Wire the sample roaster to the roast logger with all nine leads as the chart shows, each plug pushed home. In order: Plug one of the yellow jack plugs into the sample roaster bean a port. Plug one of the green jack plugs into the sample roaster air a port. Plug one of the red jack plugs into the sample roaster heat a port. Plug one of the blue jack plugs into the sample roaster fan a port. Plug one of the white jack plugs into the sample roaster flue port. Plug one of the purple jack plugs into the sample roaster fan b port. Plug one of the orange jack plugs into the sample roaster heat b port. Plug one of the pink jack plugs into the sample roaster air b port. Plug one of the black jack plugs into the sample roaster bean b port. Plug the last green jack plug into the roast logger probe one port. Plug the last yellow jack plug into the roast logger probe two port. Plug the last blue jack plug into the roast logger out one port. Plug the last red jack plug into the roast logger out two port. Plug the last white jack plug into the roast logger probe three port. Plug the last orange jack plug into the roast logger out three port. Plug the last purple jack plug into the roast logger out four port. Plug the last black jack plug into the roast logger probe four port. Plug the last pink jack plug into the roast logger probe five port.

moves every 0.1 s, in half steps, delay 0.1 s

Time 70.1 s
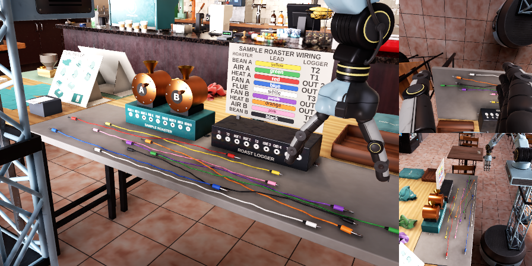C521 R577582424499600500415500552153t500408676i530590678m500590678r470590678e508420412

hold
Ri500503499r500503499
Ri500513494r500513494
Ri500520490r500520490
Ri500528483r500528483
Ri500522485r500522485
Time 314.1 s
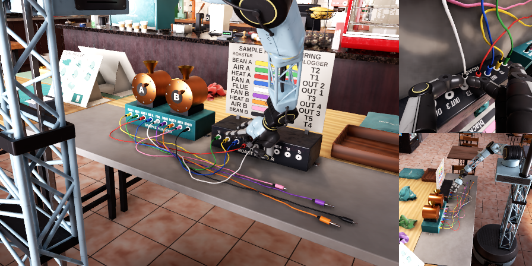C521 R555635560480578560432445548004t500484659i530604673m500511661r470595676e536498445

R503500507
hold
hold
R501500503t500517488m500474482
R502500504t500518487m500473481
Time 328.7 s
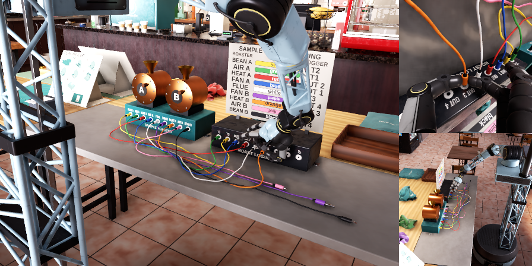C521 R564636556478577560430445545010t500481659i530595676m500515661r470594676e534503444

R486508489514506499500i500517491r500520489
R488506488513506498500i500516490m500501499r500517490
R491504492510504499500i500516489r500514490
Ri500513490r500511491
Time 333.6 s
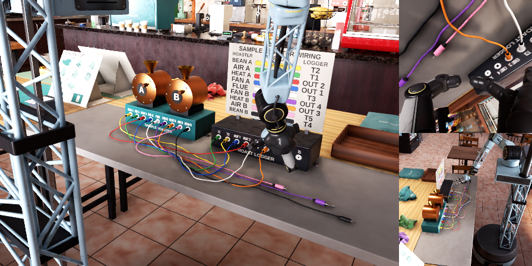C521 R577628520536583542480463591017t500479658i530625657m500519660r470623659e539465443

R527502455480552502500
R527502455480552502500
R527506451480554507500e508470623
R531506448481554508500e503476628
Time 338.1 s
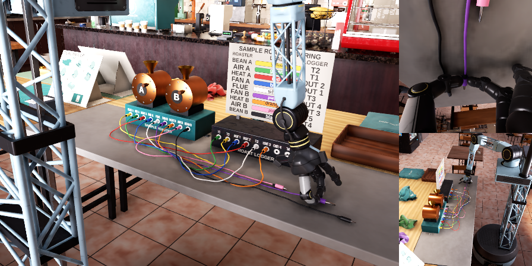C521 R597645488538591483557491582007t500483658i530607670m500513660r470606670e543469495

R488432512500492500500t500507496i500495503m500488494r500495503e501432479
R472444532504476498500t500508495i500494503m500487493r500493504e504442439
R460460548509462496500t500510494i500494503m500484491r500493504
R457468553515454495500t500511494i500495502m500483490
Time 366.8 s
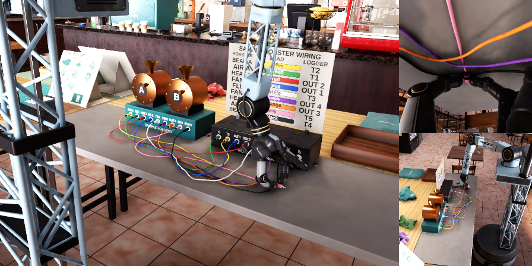C521 R571646511533591476572492569013t500482658i530624657m500518661r470625657e540469507

Rt500510494i500492506r500492506
Ri500492506r500492506
Rt500510495i500492506m500486493r500492506
Ri500492505r500492505
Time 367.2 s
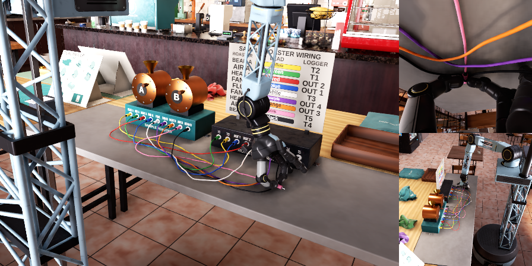C521 R571646511533591476572492569005t500484657i530616664m500512658r470615665e540469507

Ri500492505r500492505
Ri500492505m500486493r500492505
Ri500492505r500492505
Rt500510494i500492505m500486493r500492504
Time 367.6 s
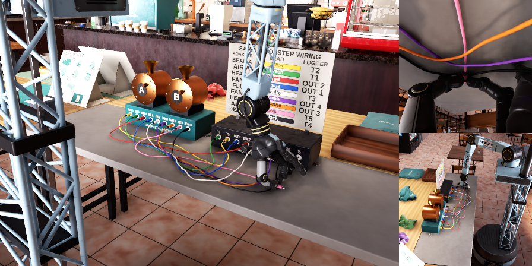C521 R571646511534591476572491569005t500484657i530611667m500512658r470605671e540469507

Ri500494504r500495502
Rt500507496i500498501m500491496r500504497
R498502496t500500499i500507495m500501500r500516490
Rt500495500i500513490m500508502r500517490
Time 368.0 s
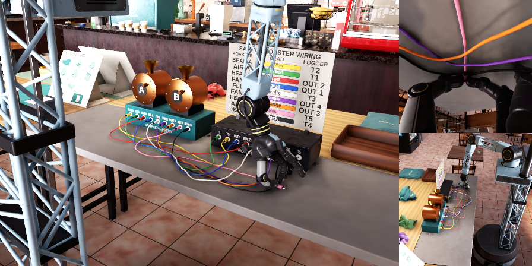C521 R571646511534591477572491569004t500484658i530610668m500511658r470599674e541469507

R498500499t500494501i500513490m500509503r500516489
R500496500t500494500i500512490m500508502r500512491
R502492501t500497500i500509492m500504501r500509492
R504486498i500507494m500501500r500506495
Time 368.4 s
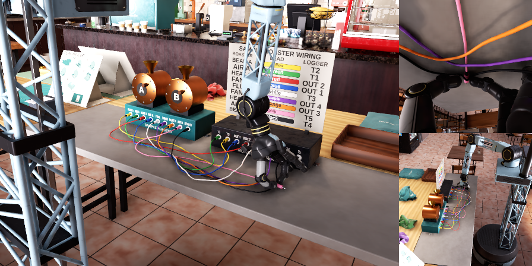C521 R571645511534591476572492569017t500479658i530622659m500520660r470619662e540468507

R509478493m500499500
R522476483i500500501
R535480477i500496504e504482481
R536492475
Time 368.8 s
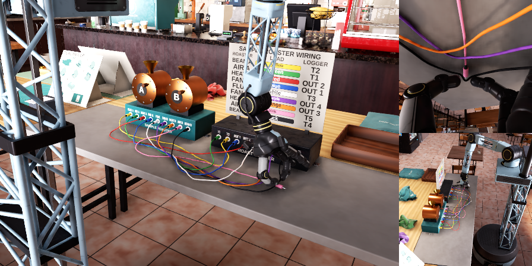C521 R572642510534591476572492569019t500478657i530629652m500520660r470625657e540465507

R529502478
R516506489i500499501
hold
R500498500
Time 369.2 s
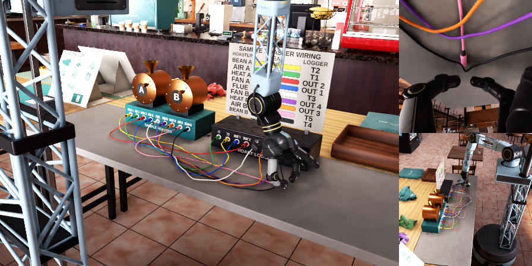C521 R579641505533591476572492569019t500478658i530625657m500520660r470625657e541465504

hold
R500500500
hold
hold
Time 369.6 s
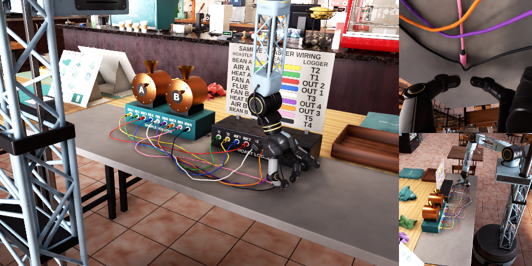C521 R579641505534591476572492569019t500478658i530624657m500520660r470625657e541464504

R499510497500494500500
R500518496500488500500
R498524496500490500500
R500520500
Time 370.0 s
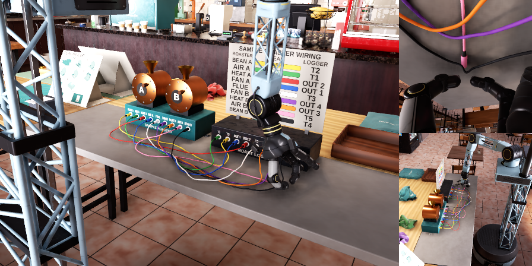C521 R579643505534591477569492572019t500478658i530625657m500520660r470625657e541466503

R496514502501498498500
R495506504
R489502510
R483500518
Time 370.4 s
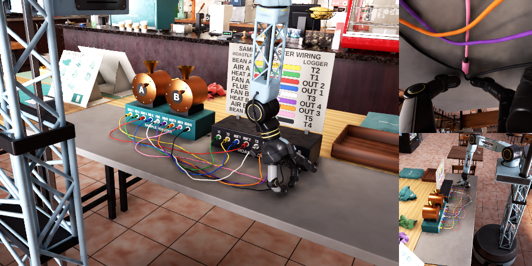C521 R578646505535591478567491573019t500478658i530625657m500520660r470625657e541469503

R477500523e499500506
R475500522
R474500520
R478500522
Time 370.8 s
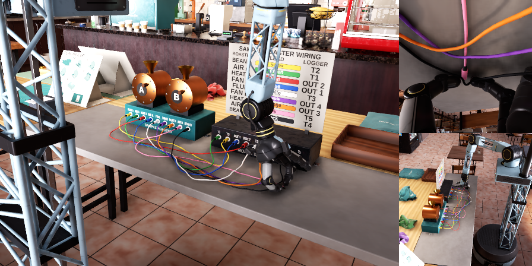C521 R574646509536591478567491573019t500478658i530625657m500520660r470625657e541469504

R485500517
hold
R498500499
Ri500500499
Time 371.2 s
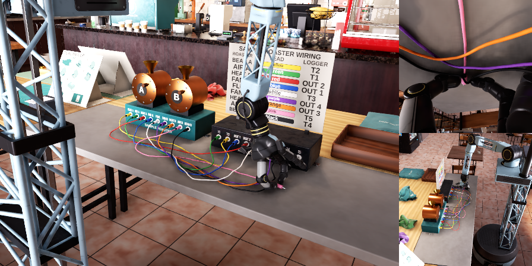C521 R571646512536591478567491573019t500478658i530625657m500520660r470625657e541469506

hold
Ri500501498
Ri500503496
Ri500504495
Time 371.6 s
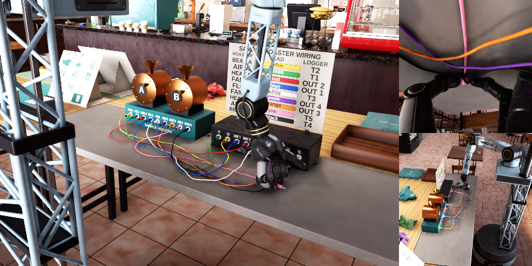C521 R571646512536591478567491573019t500478658i530620661m500520660r470625657e541469506

Ri500504495
Rt500503500i500505495m500496500
Rt500505500i500505496m500495500
Rm500495500
Rt500504500m500495500
Rt500503500m500495500
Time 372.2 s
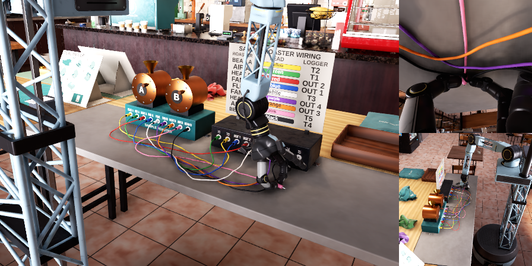C521 R571646512536591478567491573013t500481658i530621661m500516660r470625657e541469506

Rt500503500m500495500
Rt500504500m500495500
Rt500499500m500499500
Rt500504498i500501499m500493496r500497503
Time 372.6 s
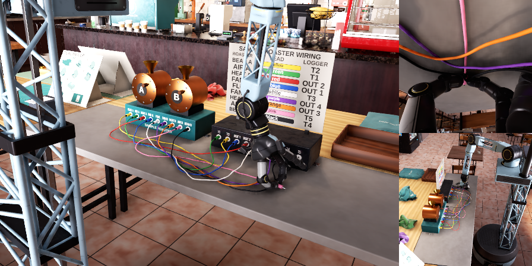C521 R571646512536591478567491573005t500484658i530623659m500512661r470625657e541469506

Rt500508495i500497503m500486492r500493506
Rt500511494i500493506m500482489r500493506
Rt500511493i500491507r500492506
Ri500491507m500482489r500492506
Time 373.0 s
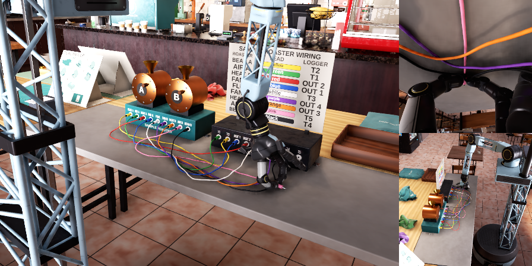C521 R571646512536591478567491573004t500484658i530620662m500511661r470619661e541469506

Rt500512493i500493505r500492506
Ri500493505r500492505
Rr500492505
Rr500492505
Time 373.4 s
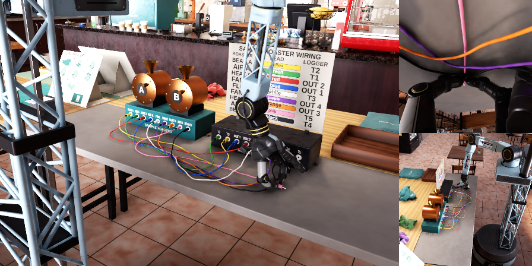C521 R571646512536591479567491573004t500484659i530614666m500511661r470610668e541469506

Rm500481489r500492505
Rr500492504
R501500498t500514491m500479486
R504498493t500516490m500476484
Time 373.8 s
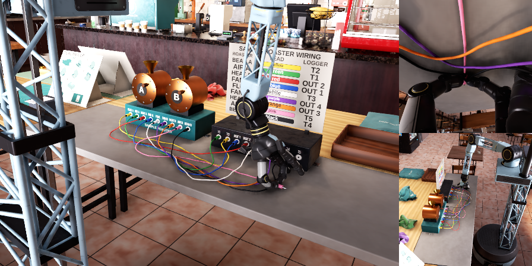C521 R571646512536591479567490573004t500484659i530613667m500511661r470601674e541469506

R512494488m500476483r500496501
R521488480m500475483
R530484474i500496503r500498501e503484488
R530476474e503474483
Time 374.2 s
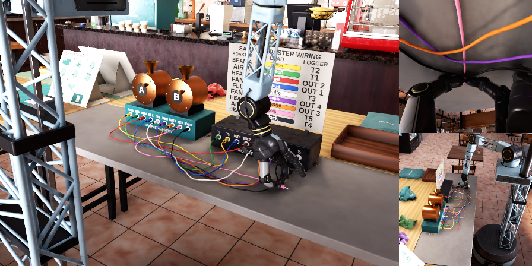C521 R573645510536591479567491573004t500484659i530610669m500511661r470595676e541468505

R526468476e503470483
R520464482
R512468488
R505480496
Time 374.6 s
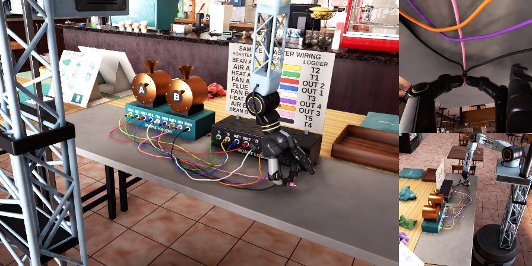C521 R578640506536591478567491573004t500484659i530607671m500511661r470595676e541462502

hold
hold
hold
hold
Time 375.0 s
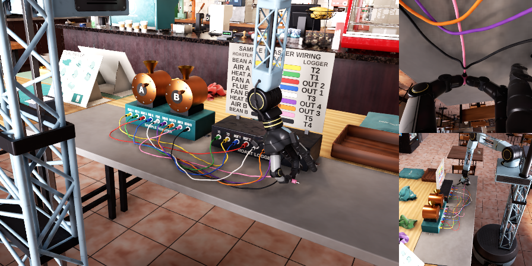C521 R579637505536591478567491573004t500484659i530607671m500511661r470595676e541460502

R498488503501488498500
R495476509505476496500
R496468511509464493500
R496468514511458493500e511480404
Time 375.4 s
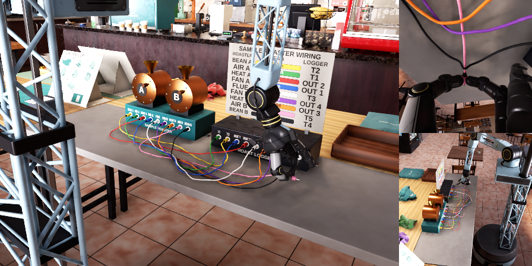C521 R579635506538591482561490578004t500484659i530607671m500511661r470595676e542458499

R497468517513450494500
R499470518515446495500
R500476519516444496500
R503480523518444497500e496508367
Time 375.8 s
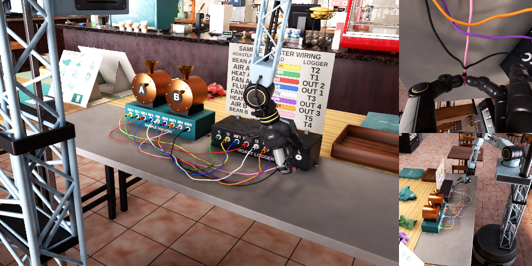C521 R578628510544590506528480594004t500484659i530606671m500511661r470595676e543454481

R507486523519444500500e491520364
R510492522519444500500e484530362
R509498524518444501500e478546361
R509502524519444504500
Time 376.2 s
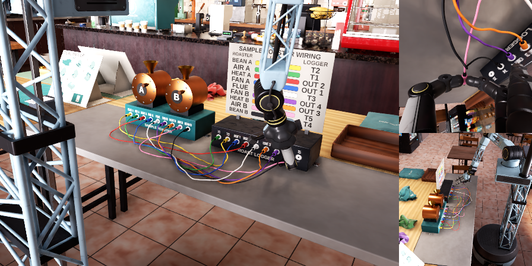C521 R579626516537587531491469595004t500484659i530606671m500511661r470595676e542456458

R513504524519444504500
R514508523518444506500
R516510524516444508500
R519512523515446509500
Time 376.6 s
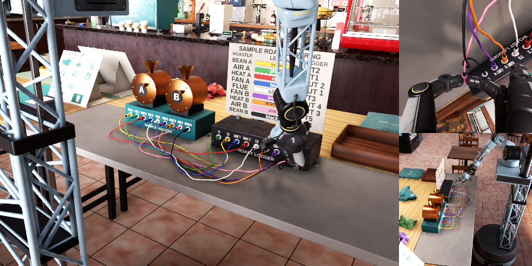C521 R581627522518584551458459581004t500484659i530606671m500510661r470595676e536470434

R521516524513446510500e467624466
R520520528512446512500e485612517
R522526534512452512500e499600553
R523532535508464510500e505588570
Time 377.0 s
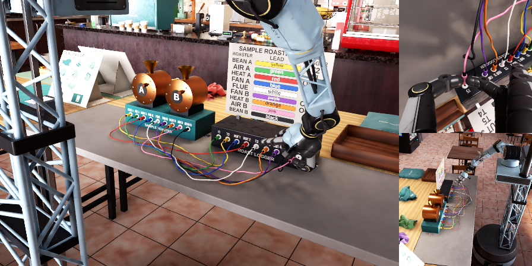C521 R584630527490579560435449557003t500484659i530606671m500510661r470595676e530493426

R520530533506478506500e507564567
R518520529e507538551
R511510521
hold
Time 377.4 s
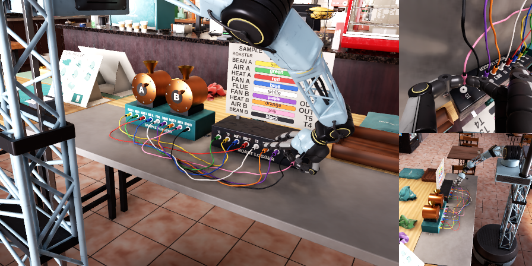C521 R588635533479576561430445545004t500484659i530606671m500510661r470595676e531506439

hold
R500500500
hold
hold
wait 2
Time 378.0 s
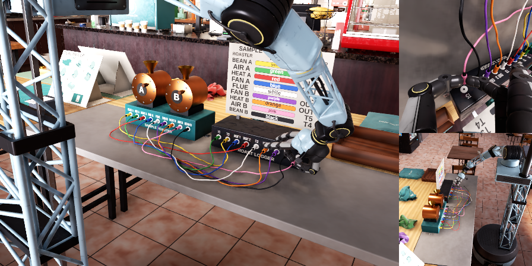C521 R588636534480577561430445546004t500484659i530606671m500510661r470595676e531507440

hold
R505498508497500501500
R511496513493498503500
R512496519492498505500
R510498515
R506500513496500502500
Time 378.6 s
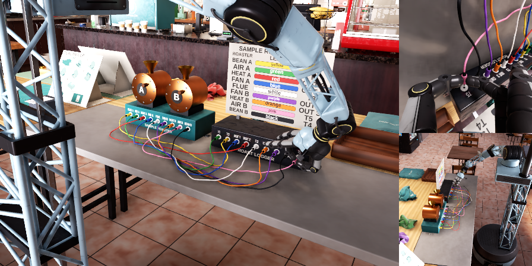C521 R590635536478578558431445547004t500484659i530606671m500510661r470595676e533506445

R508500510t500517489i500501499
R507500511
R504500512
R503498507
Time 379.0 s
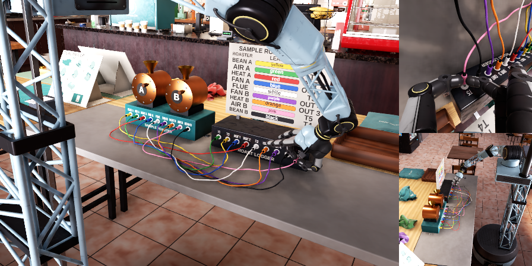C521 R591635538477579557431445548004t500484659i530604673m500510661r470595676e534506449

hold
hold
hold
R502500501t500520486m500473480
R502500504m500472479
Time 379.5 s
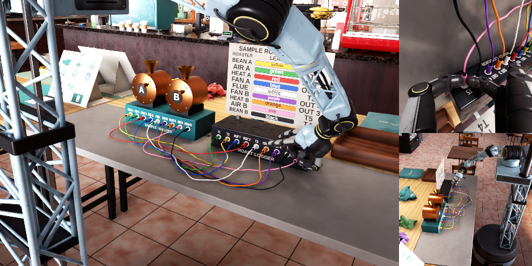C521 R591635539477579557431445548004t500484659i530603674m500510661r470595676e534506449

R505500508
R507498511m500471479
R508498514
R508500514
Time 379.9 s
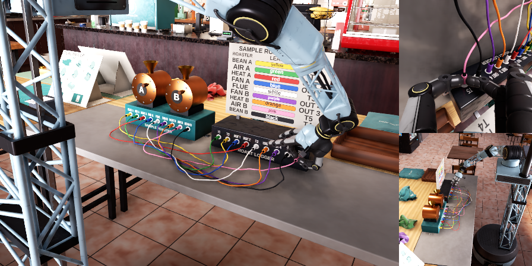C521 R592635540477579557431445548004t500484659i530603674m500510661r470595676e534506451

R510500515
R510498518
R510498515
hold
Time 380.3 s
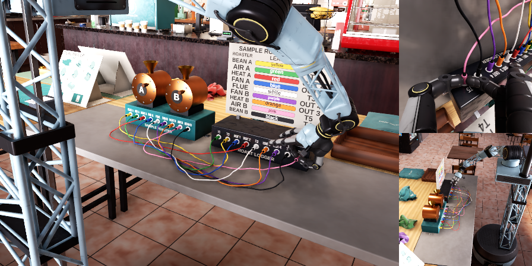C521 R593635542477579557431445548004t500484659i530603674m500510661r470595676e534507453

R507500509
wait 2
R503500507t500516490i500504498m500477486
R501500503t500506497i500502499m500492496
R500500500t500499500i500499500m500500501
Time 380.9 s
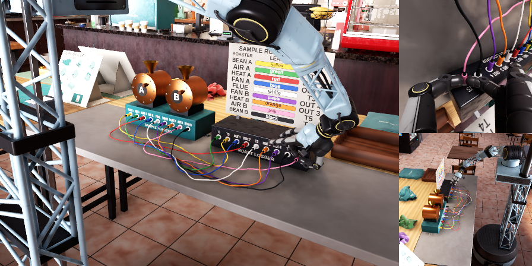C521 R593635542477579557431445548004t500484660i530603673m500510661r470595676e534507453

Ri500498501m500501500
Rt500499500
R500498500t500498500m500502500
R501490491t500497500i500503498m500504500r500504498
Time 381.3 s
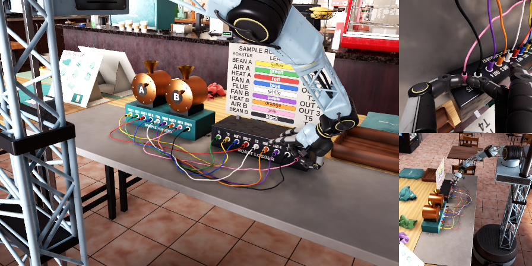C521 R593635542477579557431445548005t500483659i530603673m500511661r470595676e535507453

R502480480t500494499i500509494m500507499r500512494
R502466462i500514490m500507499r500517491
R495456453501500498500t500502499i500514490m500501499r500516490
R472454460501498494500t500501499i500513490m500502500r500516489
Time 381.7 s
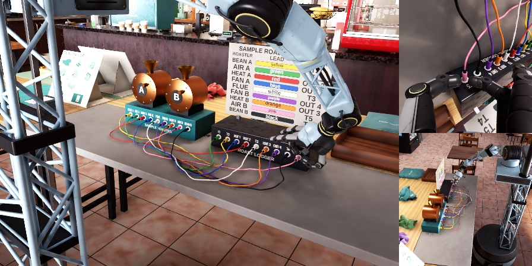C521 R593632538477579557431446548015t500479659i530610668m500517661r470605671e535504449

R442458480500496488500t500498499i500509493m500504499r500513490
R423462492499494483500t500493500m500508500r500510492
R416462492499494478500t500489501i500502498m500510500
R412464492501492475500t500488501i500502498m500511500
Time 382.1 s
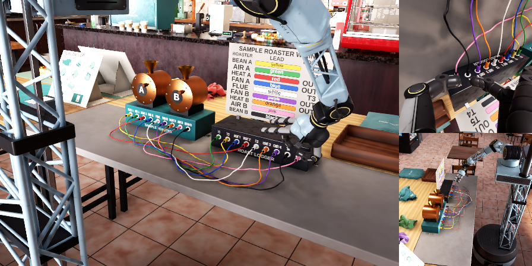C521 R584623533483581556426451547020t500477658i530623659m500521660r470622659e534490434

R407464491503490472500t500488502m500512502
R398466491506486466500t500488507i500504497m500512507r500501499
R389468487505484464500t500489510m500511511
R383472489508484463500i500502498m500508509
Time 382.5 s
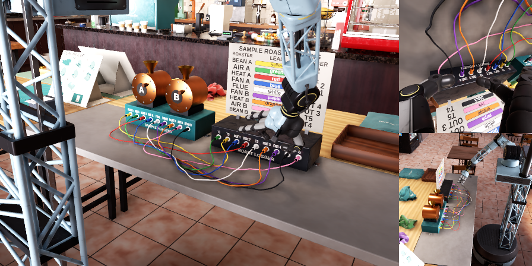C521 R566616531496582557415467541047t500464661i530623659m500535663r470624657e531473424

R386478492510484464500t500496505
R387484491511482467500t500497503e514440539
R388488489511484469500t500499501e518458548
R398492491510486476500e513482533
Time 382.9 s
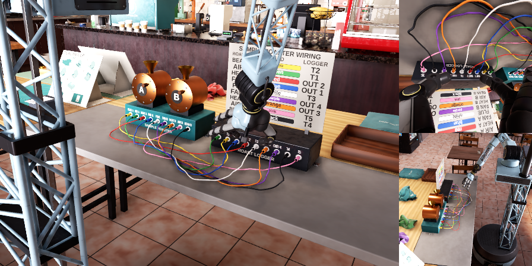C521 R544611529510578561405489530064t500456670i530625657m500543672r470625657e533457427

R421500492506492485500t500502498e506506513
R450500494502494492500t500501499e502508501
Re499508497
Rt500499500
